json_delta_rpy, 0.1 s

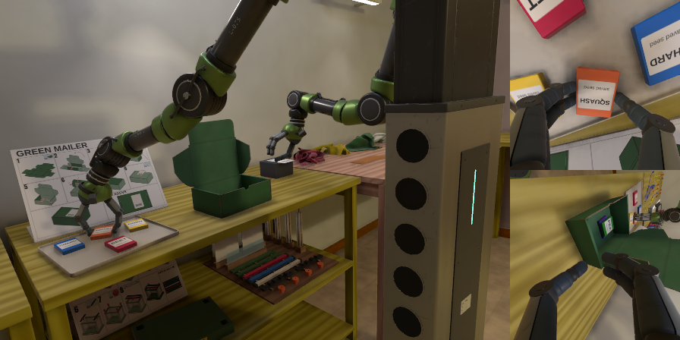R 544 -74 152, 9 76 -64, 8 64 77, 20, tips 0 -19 145, 12 18 147, -12 19 147. L 589 558 21, -1 -2 -100, 35 94 -2, 52, tips 0 36 145, 12 -33 147, -12 -33 146. Base. Camera -451 712 373, 80 -56 -21, -58 -81 -7

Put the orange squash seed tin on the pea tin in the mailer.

{"left": {"grip": 0.29}}
